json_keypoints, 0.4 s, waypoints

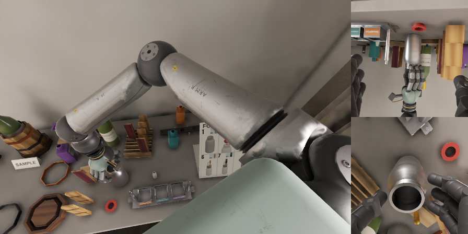R 470 78 147, 0 -1 -100, -55 84 -1, 64, tips 0 -42 144, 23 34 146, 0 40 146, -23 33 146. L 230 213 146, 77 -51 -39, 55 84 0, 126, tips 0 76 145, 23 -74 147, 0 -74 147, -23 -74 147. Base. Head -30 50. Camera 120 -36 785, 56 -32 -77, -50 -87 0
{"right": {"points": [470.3, 78.6, 267.1, 492.9, 42.5, 147.3, 446.9, 112.5, 146.9], "thumb": [0.0, -41.9, 144.2], "index": [23.0, 34.1, 146.3], "middle": [0.0, 39.6, 146.4], "ring": [-23.0, 33.4, 146.3]}, "left": {"points": [138.2, 274.1, 193.1, 270.5, 274.3, 145.9, 190.2, 152.3, 146.1], "thumb": [0.0, 75.7, 144.9], "index": [23.0, -74.1, 146.5], "middle": [0.0, -74.1, 146.5], "ring": [-23.0, -74.0, 146.5]}, "base": [0.0, 0.0, 0.000], "head": [-0.524, 0.872]}

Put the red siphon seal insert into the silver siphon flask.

{"right": {"points": [468.6, 80.1, 279.1, 490.9, 43.6, 159.5, 445.4, 113.5, 158.7], "thumb": [0.0, -41.3, 145.3], "index": [23.0, 38.6, 146.0], "middle": [0.0, 40.0, 146.5], "ring": [-23.0, 38.3, 146.4]}, "left": {"points": [138.5, 274.9, 192.7, 270.0, 274.0, 145.6, 191.2, 154.3, 145.8], "thumb": [0.0, 69.6, 144.9], "index": [23.0, -68.0, 146.6], "middle": [0.0, -67.9, 146.6], "ring": [-23.0, -67.9, 146.6]}, "head": [-0.520, 0.871]}
